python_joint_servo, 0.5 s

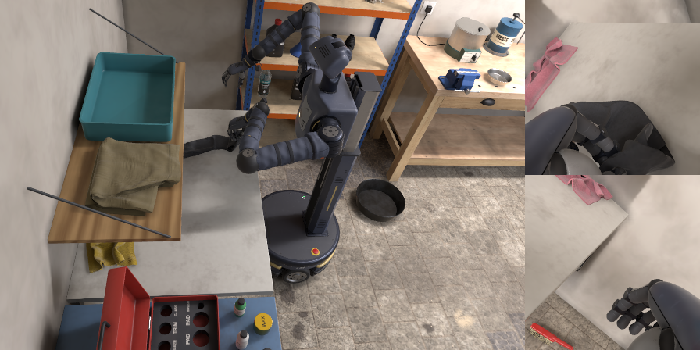R joints 14 120 -48 127 52 -10 55, 395 -441 895, 9 1 -100, 99 10 9, 55, tips 15 12 124, 21 82 125, 4 82 125, -13 82 122, -27 84 109. L joints 81 16 -92 124 47 -87 83, 391 -59 883, -5 3 -100, -90 42 6, 0, tips 16 -42 123, 22 -57 126, 5 -56 124, -12 -52 122, -27 -53 109. Torso joints 630. Base. Camera 598 1382 2204, -17 -66 -73, -99 10 13
right.servo_j([0.243, 2.102, -0.838, 2.214, 0.908, -0.174, 0.955])
right.gripper.move(0.055)
right.move_thumb(0.015, 0.012, 0.124)
right.move_index(0.021, 0.082, 0.125)
right.move_middle(0.004, 0.082, 0.125)
right.move_ring(-0.013, 0.082, 0.122)
right.move_little(-0.027, 0.084, 0.109)
left.servo_j([1.414, 0.273, -1.601, 2.157, 0.820, -1.522, 1.452])
left.gripper.move(0.000)
left.move_thumb(0.016, -0.042, 0.123)
left.move_index(0.022, -0.057, 0.126)
left.move_middle(0.005, -0.056, 0.124)
left.move_ring(-0.012, -0.052, 0.122)
left.move_little(-0.027, -0.053, 0.109)
torso.move(0.630)
base.move(0.000, 0.000, 0.000)

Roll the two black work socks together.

right.move_index(0.021, 0.082, 0.126)
left.servo_j([1.368, 0.283, -1.646, 2.249, 0.770, -1.556, 1.504])
left.move_thumb(0.018, -0.060, 0.115)
left.move_index(0.020, -0.045, 0.121)
left.move_middle(0.004, -0.052, 0.122)
